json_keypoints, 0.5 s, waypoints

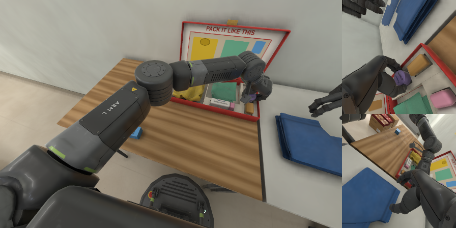R 458 -416 137, 0 0 -100, 4 100 0, 64, tips 15 7 125, 24 86 126, 7 86 125, -10 41 66, -21 39 60. L 589 -243 45, 41 -1 -91, 3 100 0, 37, tips 16 -22 124, 24 -75 126, 6 -74 126, -11 -43 56, -22 -42 51. Base. Camera 146 16 457, 53 16 -83, 24 -97 -4
{"right": {"points": [457.1, -416.4, 256.8, 456.1, -457.9, 136.7, 459.0, -374.1, 137.0], "thumb": [14.8, 7.5, 124.6], "index": [24.2, 86.2, 125.7], "middle": [6.5, 86.3, 125.2], "ring": [-9.9, 40.6, 65.9], "little": [-21.1, 39.2, 59.6]}, "left": {"points": [539.2, -241.4, 154.8, 589.5, -214.5, 45.5, 587.6, -271.5, 45.4], "thumb": [16.2, -22.0, 124.4], "index": [23.6, -74.7, 125.6], "middle": [6.0, -73.5, 125.8], "ring": [-10.5, -43.1, 55.7], "little": [-22.2, -41.9, 51.1]}, "base": [0.0, 0.0, 0.000]}

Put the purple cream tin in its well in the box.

{"right": {"points": [457.2, -416.4, 256.9, 456.2, -458.1, 136.7, 459.1, -374.0, 137.1], "thumb": [14.8, 7.2, 124.6], "index": [24.2, 85.6, 125.7], "middle": [6.5, 86.5, 125.2], "ring": [-9.9, 40.7, 65.1], "little": [-21.6, 39.2, 59.1]}, "left": {"points": [539.3, -241.3, 157.7, 589.3, -221.8, 48.3, 587.9, -264.1, 48.3], "thumb": [16.2, -34.1, 122.5], "index": [22.8, -68.2, 124.7], "middle": [6.0, -68.6, 124.9], "ring": [-10.7, -43.4, 55.2], "little": [-21.5, -41.1, 50.8]}}
